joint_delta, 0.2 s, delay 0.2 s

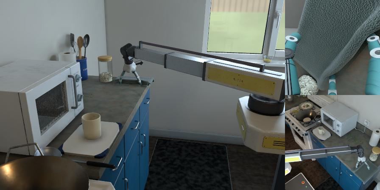R joints 35 237 237 -18 -78 -124, 798 -593 30, 0 -39 -92, -1 92 -39, 142, tips 0 -82 146, 72 41 146, -72 41 147. Torso joints 711. Camera 358 1161 598, 19 -92 -36, -98 -20 0

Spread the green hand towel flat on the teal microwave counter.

R533522522522499469493t500500500i485497505m513498504 T499
